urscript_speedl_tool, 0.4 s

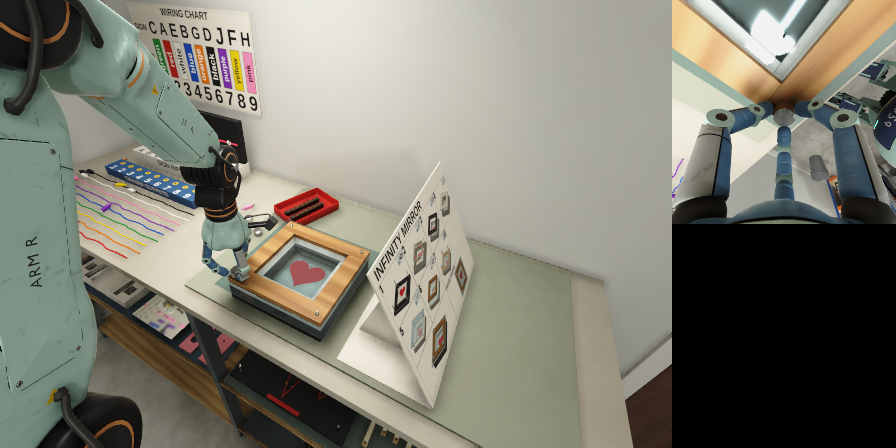R -207 508 491, 0 100 0, -32 0 -95, 30, tips 0 -23 146, 20 12 147, -20 12 146. Base. Camera 1445, 2 61 79, 100 -3 0

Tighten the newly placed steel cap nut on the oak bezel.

speedl(in_tool([0.000, 0.000, 0.000, 0.00, 0.00, 0.03]), a=5)
rq_move(221)
set_thumb([0.000, 0.011, 0.000])
set_index([-0.013, -0.008, 0.000])
set_middle([0.009, -0.005, 0.000])
set_base([0.000, 0.000, 0.000])
